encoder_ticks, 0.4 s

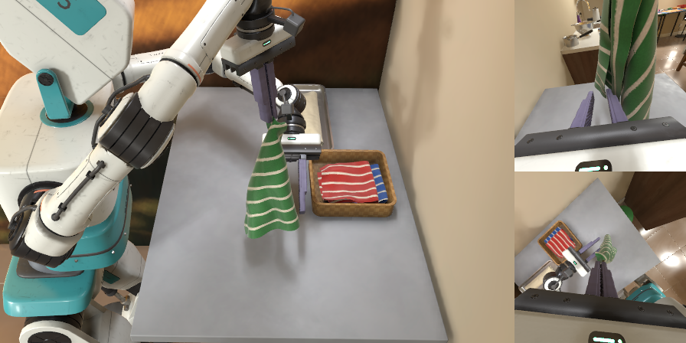R joints 141 9 -104 59 -52 109 105, 458 -74 372, 13 -6 -99, -81 -58 -8, 3. L joints 89 24 -89 78 -39 49 -63, 509 -108 143, -10 -89 -45, -99 10 0, 30. Torso joints 301. Base. Camera 357 -829 938, 8 72 -68, 99 -10 0
3653,2149,870,2719,1455,3294,3239,3,3056,2325,1038,2938,1608,2605,1333,30,301,0,0,2048

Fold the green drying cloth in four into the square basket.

3653,2149,870,2720,1455,3293,3239,2,3056,2325,1038,2938,1608,2605,1333,30,301,0,0,2048
